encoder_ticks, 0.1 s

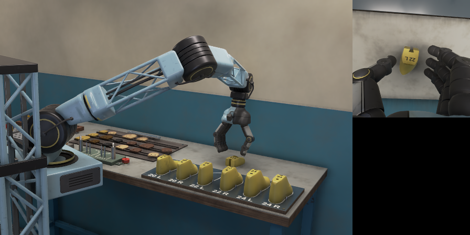R joints 44 61 63 81 -53 79 -84, 793 -133 74, -13 -3 -99, -31 95 1, 68, tips 0 -46 176, 30 44 178, 0 45 178, -30 45 178. Torso joints 454. Base. Camera -521 -1236 594, 65 72 -23, 75 -66 3
2544,2738,2764,2974,1440,2943,1097,68,0,-46,176,30,44,178,0,45,178,-30,45,178,454,0,0,2048

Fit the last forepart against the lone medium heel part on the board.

2547,2738,2766,2980,1435,2936,1100,68,0,-47,176,30,45,178,0,45,178,-30,45,178,454,0,0,2048
